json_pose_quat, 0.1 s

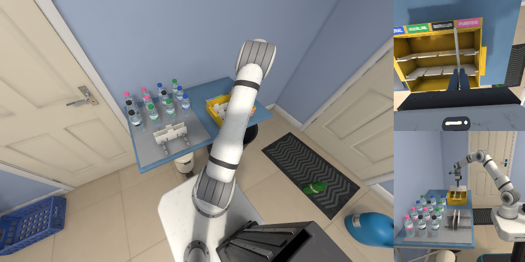R 462 -505 143, 0 0 -100, -7 -100 0, 4. Base. Camera -12 113 692, 52 -30 -80, -50 -86 0
{"arm": {"position": [0.462, -0.505, 0.143], "rotation": [0.001, -0.999, 0.035, 0.001], "gripper": 0.004}, "base": [0.000, 0.000, 0.000]}

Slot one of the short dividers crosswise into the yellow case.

{"arm": {"position": [0.461, -0.505, 0.137], "gripper": 0.000}}
